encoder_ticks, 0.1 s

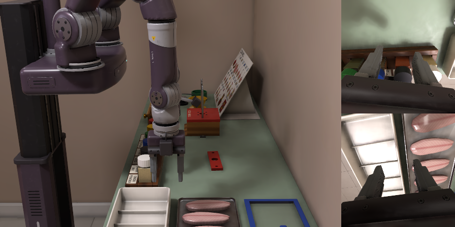R joints 29 28 60 91 6 2 54, 298 -323 141, -1 1 -100, 100 2 -1, 58. L joints -46 50 28 99 -19 3 -130, 297 -50 133, 1 1 -100, -25 -97 -1, 58. Torso joints 901. Base. Camera 356 -1360 649, -4 95 -31, 100 3 -3
2383,2364,2736,3080,2115,2068,2660,58,1528,2619,2361,3179,1829,2078,573,58,901,0,0,2048

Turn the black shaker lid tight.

2383,2362,2734,3084,2113,2068,2661,58,1567,2707,2237,3192,2031,2107,369,58,900,0,0,2048
